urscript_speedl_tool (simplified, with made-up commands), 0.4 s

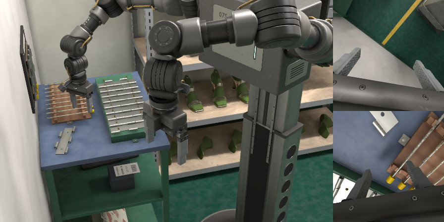R -383 1031 1654, 0 100 0, -88 0 48, 72. L -18 691 909, 0 100 0, 66 0 -75, 110. Base. Camera 1105, -1 54 84, 100 2 0

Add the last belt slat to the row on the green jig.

right: speedl(in_tool([0.288, -0.026, 0.003, 0.01, 0.00, -0.81]), a=5)
right: rq_move(89)
left: speedl(in_tool([0.000, 0.000, 0.000, 0.00, 0.00, 0.00]), a=5)
left: rq_move(0)
set_base([0.000, 0.000, 0.000])
